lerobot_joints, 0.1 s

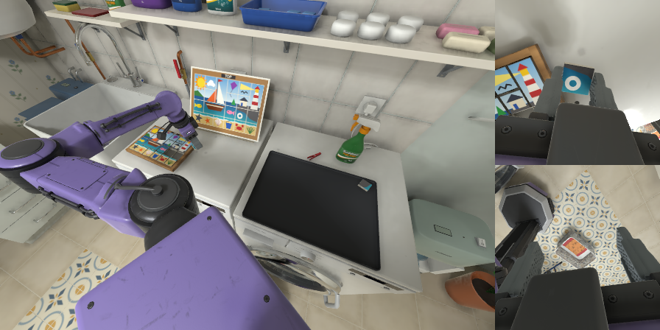R joints 151 -6 -92 82 77 -130 -37, 258 -561 464, 0 0 -100, 0 -100 0, 94. L joints 85 129 86 113 -61 -83 1, 267 605 76, 21 -3 -98, -10 -100 1, 36. Torso joints 750. Base. Head 50 52. Camera 98 58 608, 39 47 -79, 77 -64 0
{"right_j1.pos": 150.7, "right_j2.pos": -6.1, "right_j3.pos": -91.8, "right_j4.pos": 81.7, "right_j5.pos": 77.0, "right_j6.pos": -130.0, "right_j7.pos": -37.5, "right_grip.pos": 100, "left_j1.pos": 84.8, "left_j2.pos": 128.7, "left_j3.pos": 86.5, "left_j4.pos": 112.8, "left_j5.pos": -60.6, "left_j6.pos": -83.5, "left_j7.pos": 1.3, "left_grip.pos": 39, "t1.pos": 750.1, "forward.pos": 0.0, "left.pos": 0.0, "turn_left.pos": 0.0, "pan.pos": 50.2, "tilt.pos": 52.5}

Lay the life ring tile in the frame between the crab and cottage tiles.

{"right_j1.pos": 150.6, "right_j2.pos": -6.1, "right_j3.pos": -91.8, "right_j4.pos": 81.7, "right_j5.pos": 77.0, "right_j6.pos": -130.0, "right_j7.pos": -37.5, "right_grip.pos": 100, "left_j1.pos": 83.5, "left_j2.pos": 135.9, "left_j3.pos": 83.2, "left_j4.pos": 107.3, "left_j5.pos": -63.6, "left_j6.pos": -78.1, "left_j7.pos": 7.6, "left_grip.pos": 0, "t1.pos": 750.1, "forward.pos": 0.0, "left.pos": 0.0, "turn_left.pos": 0.0, "pan.pos": 50.1, "tilt.pos": 52.4}
